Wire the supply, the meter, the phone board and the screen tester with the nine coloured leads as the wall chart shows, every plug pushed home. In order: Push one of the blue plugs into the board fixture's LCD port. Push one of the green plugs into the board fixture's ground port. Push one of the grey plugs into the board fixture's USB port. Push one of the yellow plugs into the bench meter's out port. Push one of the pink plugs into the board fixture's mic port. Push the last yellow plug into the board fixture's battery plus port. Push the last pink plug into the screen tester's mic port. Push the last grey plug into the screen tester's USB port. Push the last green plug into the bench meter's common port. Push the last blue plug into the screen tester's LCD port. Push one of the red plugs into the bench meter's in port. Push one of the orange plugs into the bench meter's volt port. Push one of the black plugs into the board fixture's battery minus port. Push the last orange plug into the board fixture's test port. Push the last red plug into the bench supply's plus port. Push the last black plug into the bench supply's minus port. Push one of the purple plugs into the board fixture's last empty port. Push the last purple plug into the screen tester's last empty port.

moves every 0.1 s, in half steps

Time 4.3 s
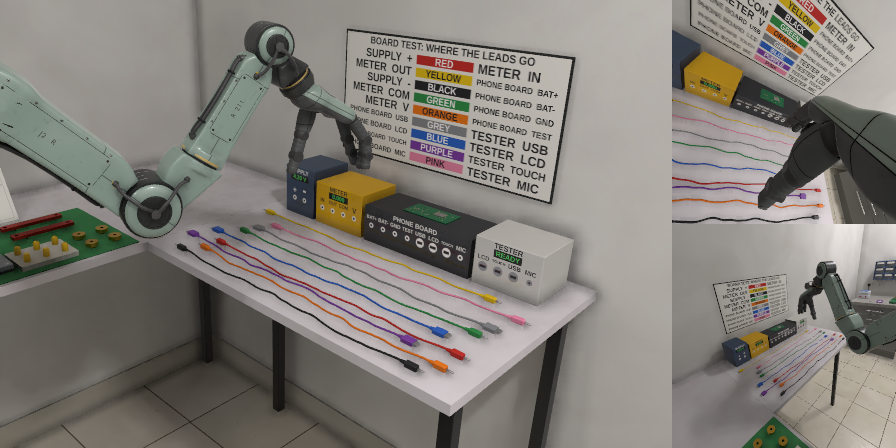C522 R497591564500600500589500546115t519487648i527625649m505626650r484626645e423598519

hold
R500496500
R500488500e500488500
R500476500e500476500
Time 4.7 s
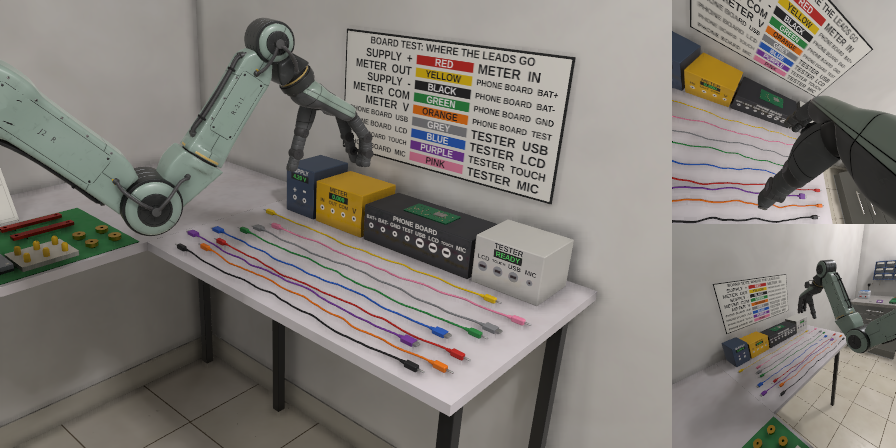C522 R497589564500600500589500546115t519487648i527625649m505626650r484626645e423597519

R500466500e500466500
R500456500e503460501
R500450500e505456502
R500456500e503458501
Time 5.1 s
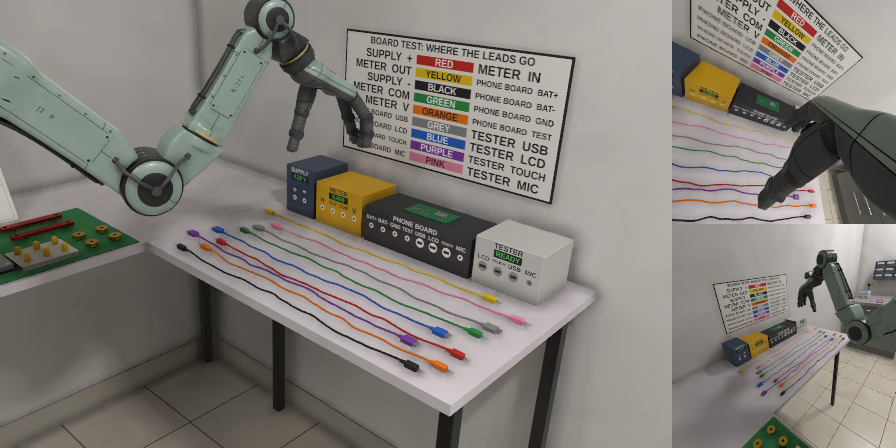C522 R497579564500600500589500546115t519487648i527625649m505626650r484626645e424588519

R499462498e500460500
R499462498e499462498
R500460500e500460500
R500462500e500460500
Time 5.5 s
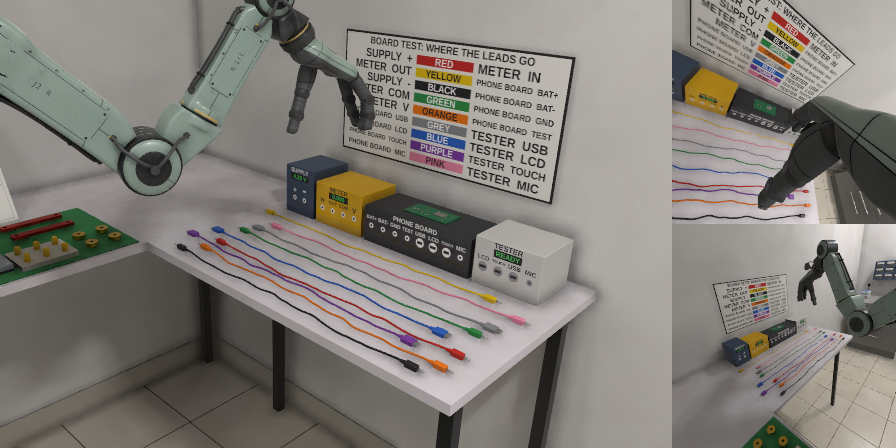C522 R497570564500600500589500546115t519487648i527625649m505626650r484626645e424579519

R500460500e500460500
R500458500e500460500
R500462500e498460501
R500460500e500460500
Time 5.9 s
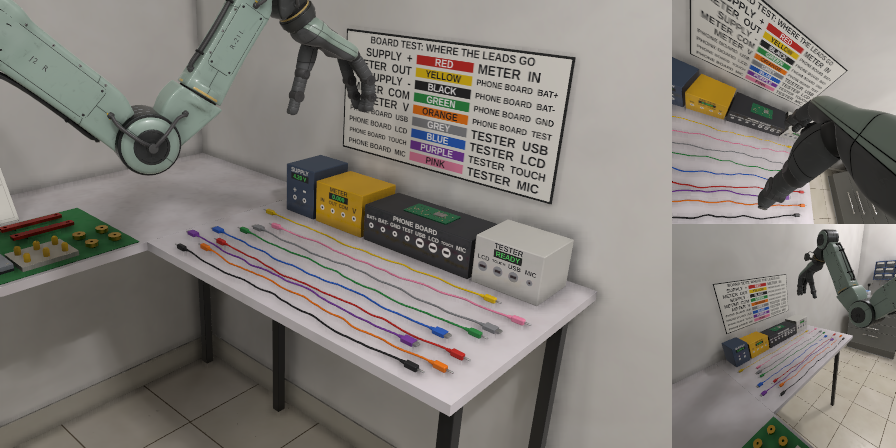C522 R497562564500600500589500546115t519487648i527625649m505626650r484626645e424570519

R498460501e500460500
R500462500e500462500
R500462500e500462500
R500462500e500462500
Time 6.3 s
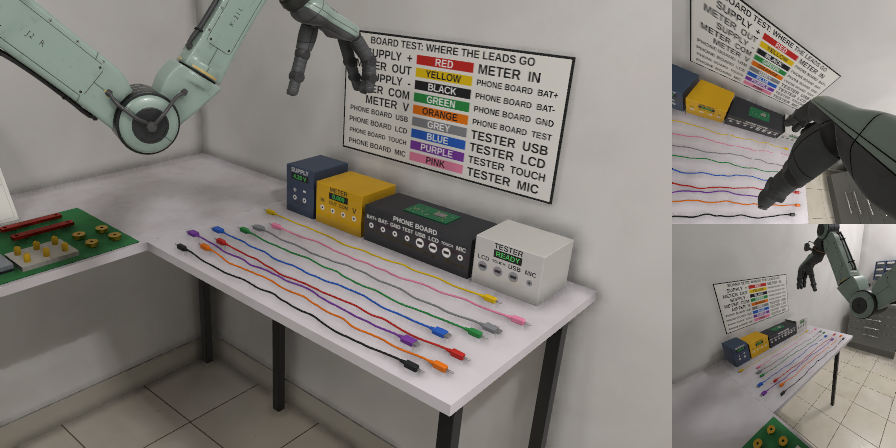C522 R497553564500600500589500546115t519487648i527625649m505626650r484626645e424562519

R500462500e500462500
R500464500e497464499
R500470500e495466498
R500482500e494476496
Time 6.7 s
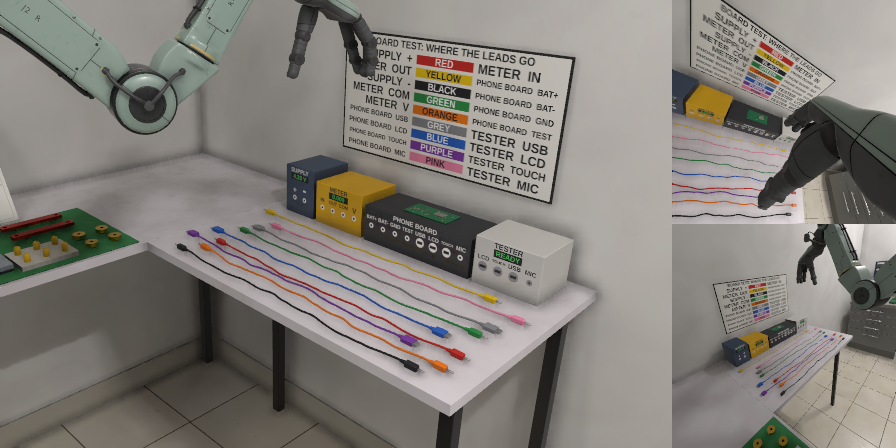C522 R497546564500600500589500546115t519487648i527625649m505626650r484626645e423553519

hold
hold
R500498500
hold
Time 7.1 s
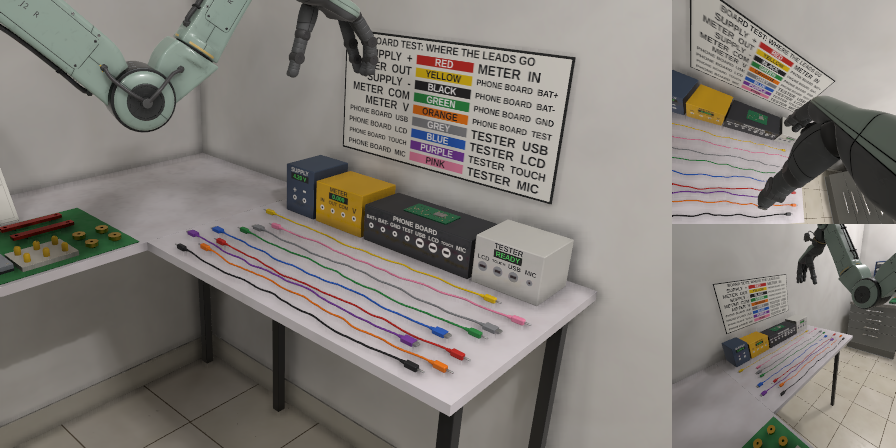C522 R497545564500600500589500546115t519487648i527625649m505626650r484626645e423552519

hold
hold
Ri498500500m500490500r500497500
Ri496500500m500464493r500471500
Ri494500499m501438469r501436480
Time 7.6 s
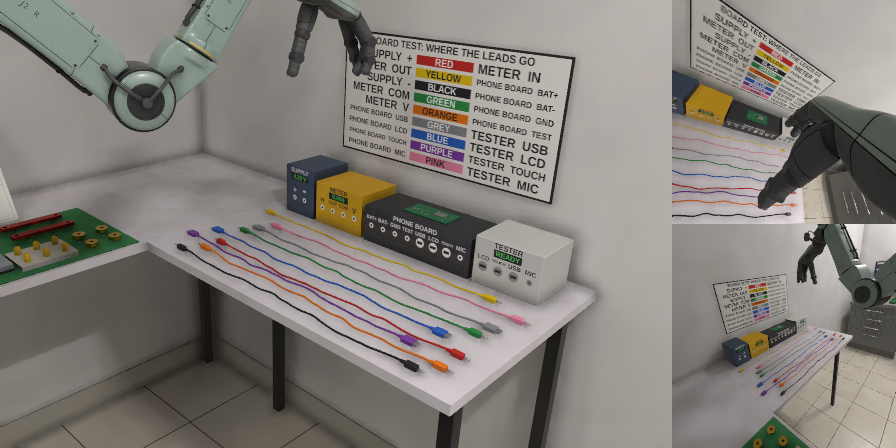C522 R497545564500600500589500546105t519487648i524625649m505599646r484606646e423552519

Ri494500499m502443451r502432450
Rm504468451r503457443
Rr502486461
hold
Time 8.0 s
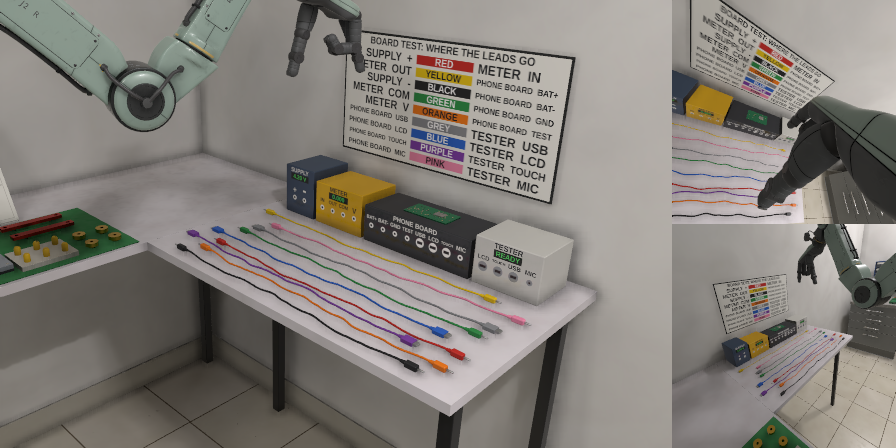C522 R497545564500600500589500546083t519487648i519625648m508553592r487547586e423552519

Rm500499497r500500493
Rr500501495
R497504497t500502501i500492502
R485524487500506500500t500505501i500488502
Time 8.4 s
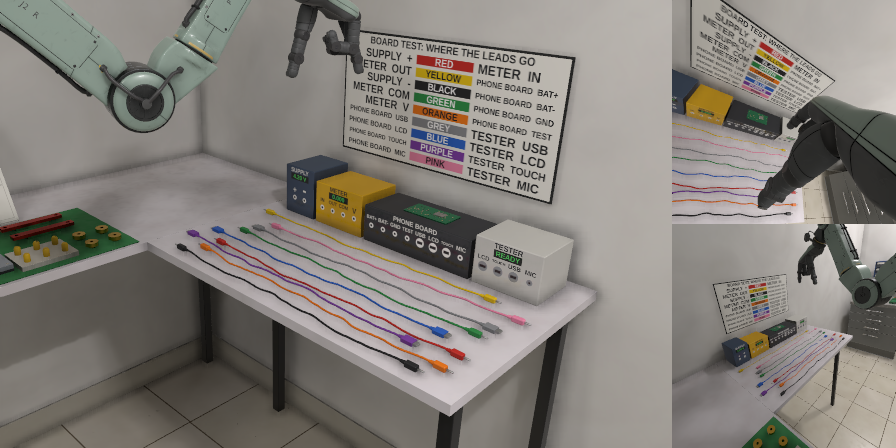C522 R497546563500600500589500546079t520488648i519620649m508552590r487548580e422553519

R472550473500510500500t500508501i500487501
R457578458503516501500t500510501i500489500
R443598447503520501500t500509500i500490500
R440604444501522502500t500506500i500490496
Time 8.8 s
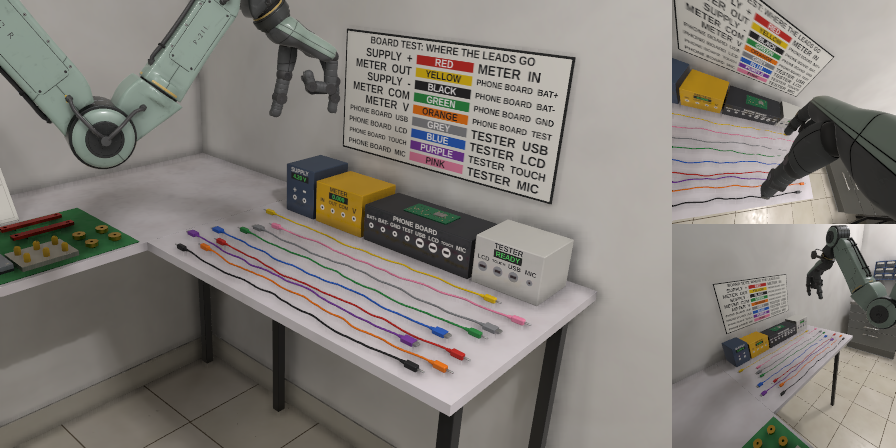C522 R486565553500600502594500534059t520500651i519604650m508552590r487548580e408565511

R442602445501520502500t500504499i500489490
R442604445501520502500t500504499i502490485
R441606446501522502500t500507499i503491485
R440606444502522499500t500508499i502491491
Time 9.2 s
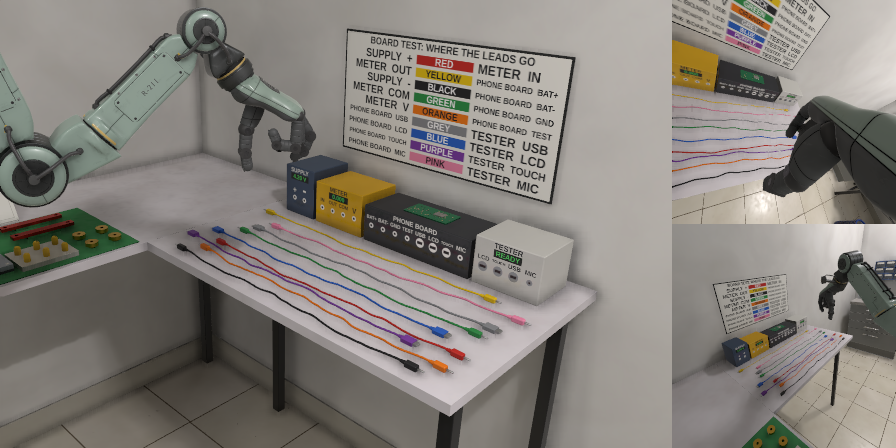C522 R473588541499600503598500518045t520507649i522589632m508552590r487548580e385577498

R440604444502522499500t500509494i501495496
R440606444501522502500t500510487i500497499
R442604445500522500500t501511482i500496500
R450588452502518499500t502510486
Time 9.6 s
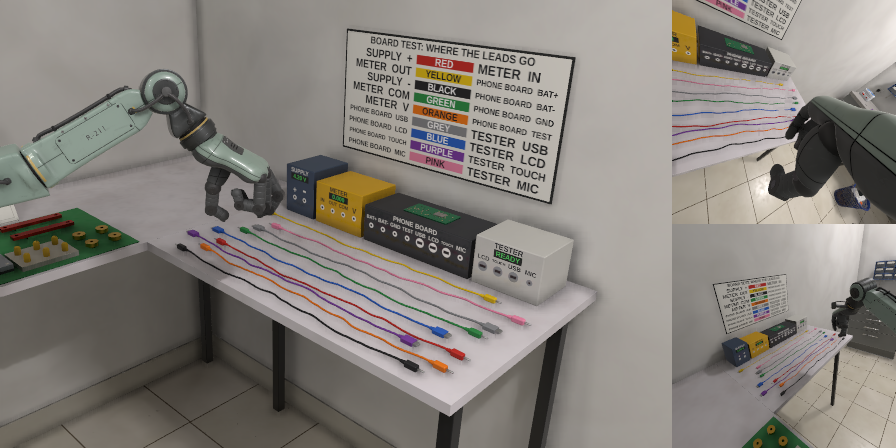C522 R460611529500600505600500501028t521521633i523584630m508552590r487548580e361581485

R459570463502514499500t502510492i500498500
R472552473500510500500t500500501i500498499m500500499
R481534482500506500500t500505501i502492497m500500497r500500497
R491518491500504500500t500498499i500501500m500501500r500500499
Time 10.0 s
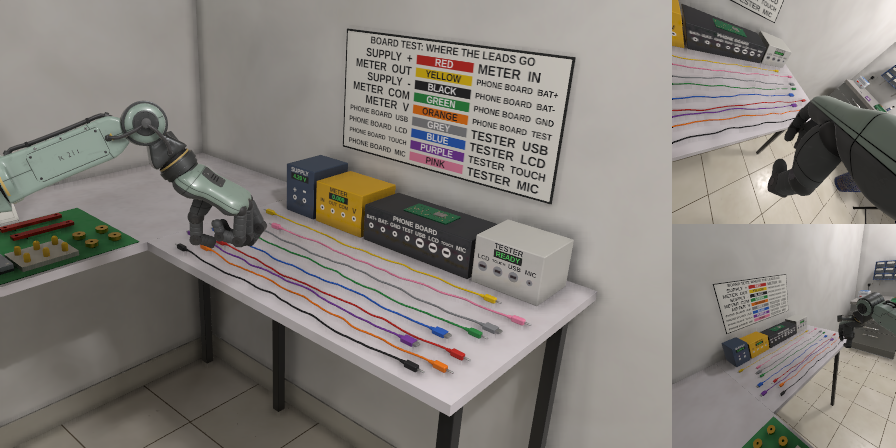C522 R455621523500600506600500495019t522527631i524578629m508552588r487548578e349581480

R497508497t501502498i500503501m500500501r500500501
Rt501501498i499503501
Rt500504500i499501501r500500501
hold
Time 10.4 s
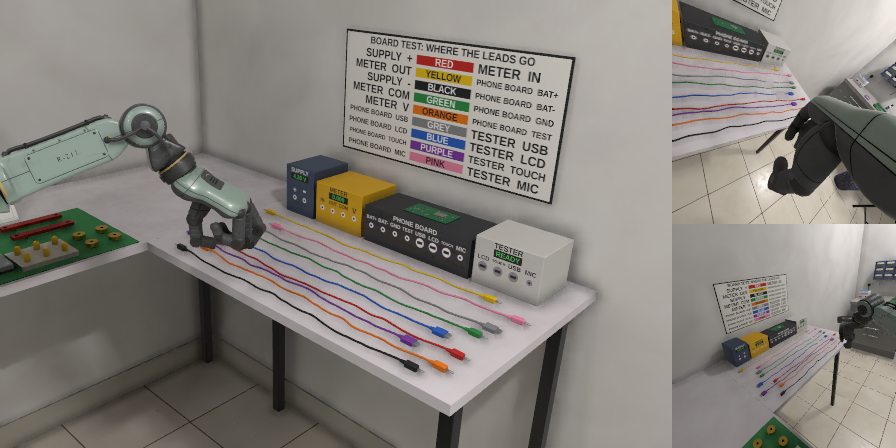C522 R455621523500600506600500494019t522529629i523582631m508552590r487548580e349581480

hold
B500500499
B500500493
B500500481
R501500497 B500500467
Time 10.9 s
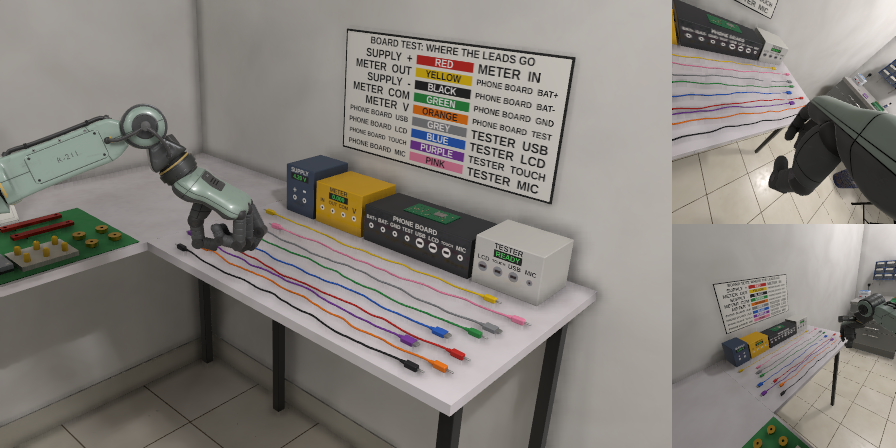C522 R456621520501600505600500491018t522530629i523583631m508552590r487548580e349581479

B500500457
B500500449
R499500498 B500500444
B500500443
